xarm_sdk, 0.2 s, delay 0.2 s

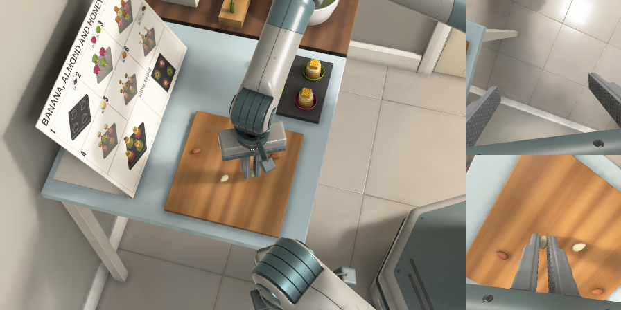R 627 -281 48, 0 0 -100, 100 -10 0, 12. L 689 79 260, 0 0 -100, 0 100 0, 128. Base. Camera 802 283 1307, -10 -44 -89, -96 27 -2
right.set_servo_cartesian([626.9, -281.4, 48.5, 179.7, 0.1, 84.5])
right.set_gripper_position(78)
left.set_servo_cartesian([688.7, 78.8, 259.6, 179.9, -0.2, -179.9])
left.set_gripper_position(850)
base.move(0.0, 0.0, 0.0)

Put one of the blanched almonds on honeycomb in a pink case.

right.set_servo_cartesian([567.5, -387.1, 94.6, 180.0, 0.1, 74.2])
right.set_gripper_position(60)
left.set_servo_cartesian([688.1, 78.3, 260.0, 179.9, -0.1, -179.9])
